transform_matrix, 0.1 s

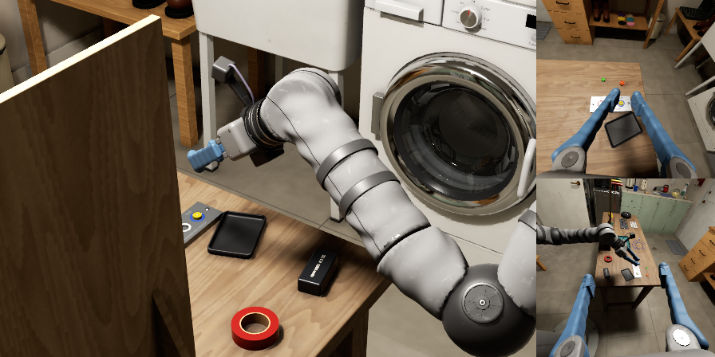R 420 -82 415, 47 75 -47, 88 -37 28, 124. L 659 136 142, 65 -40 -64, -53 -85 0, 23. Camera 312 1137 833, 20 -79 -57, -97 -23 -2
right matrix: -0.037 0.884 0.467 0.420 0.543 -0.374 0.751 -0.082 0.839 0.281 -0.466 0.415; gripper: 0.124
left matrix: 0.541 -0.528 0.654 0.659 -0.340 -0.849 -0.404 0.136 0.769 -0.004 -0.639 0.142; gripper: 0.023

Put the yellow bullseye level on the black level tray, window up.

right matrix: -0.037 0.884 0.466 0.420 0.542 -0.374 0.752 -0.082 0.839 0.281 -0.466 0.415
left matrix: 0.532 -0.527 0.663 0.684 -0.335 -0.850 -0.407 0.122 0.778 -0.005 -0.628 0.094
